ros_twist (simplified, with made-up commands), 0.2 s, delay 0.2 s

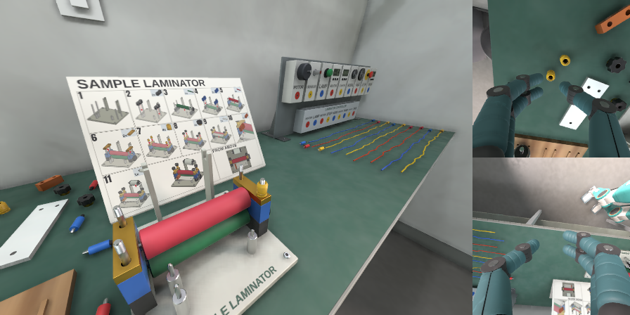R 388 -382 275, 0 0 -100, -71 70 0, 34, tips 0 -26 145, 12 25 147, -12 25 147. L 433 514 72, -1 1 -100, 69 -72 -1, 23, tips 0 20 146, 12 -19 147, -12 -19 147. Base. Head 0 26. Camera 200 0 266, 90 0 -44, 0 -100 0

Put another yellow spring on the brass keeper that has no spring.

right_twist: {linear: {x: 0.000, y: 0.000, z: 0.000}, angular: {x: 0.00, y: 0.00, z: 0.00}}
right_gripper: {position: 0.034}
right_thumb: {thumb_x: 0.000, thumb_y: 0.000, thumb_z: 0.000}
right_index: {index_x: 0.000, index_y: 0.000, index_z: 0.000}
right_middle: {middle_x: 0.000, middle_y: 0.000, middle_z: 0.000}
left_twist: {linear: {x: -0.003, y: -0.009, z: -0.100}, angular: {x: 0.00, y: 0.00, z: 0.00}}
left_gripper: {position: 0.023}
left_thumb: {thumb_x: 0.000, thumb_y: 0.000, thumb_z: 0.000}
left_index: {index_x: 0.000, index_y: 0.000, index_z: 0.000}
left_middle: {middle_x: 0.000, middle_y: 0.000, middle_z: 0.000}
cmd_vel: {linear: {x: 0.000, y: 0.000}, angular: {z: 0.00}}
head: {pan: 0.00, tilt: 0.00}
